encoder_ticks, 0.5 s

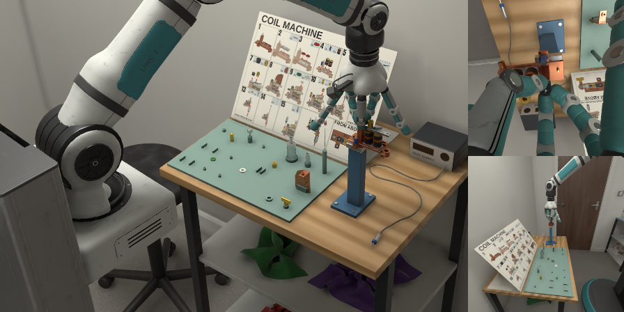R joints 11 42 83 0 55 -47, 671 -120 235, 1 0 -100, 82 58 1, 6, tips 0 -11 145, 98 -32 141, 7 8 146, -7 9 147, -95 -31 143. Torso joints 789. Base. Camera -444 -944 1162, 54 60 -59, 71 -70 -6
2177,2524,2988,2052,2676,1514,6,0,-11,145,98,-32,141,7,8,146,-7,9,147,-95,-31,143,789,0,0,2048

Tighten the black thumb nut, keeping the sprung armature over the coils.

2176,2532,2988,2052,2669,1509,16,0,15,125,99,-32,141,-11,-13,126,12,-12,127,-99,-32,140,788,0,0,2048
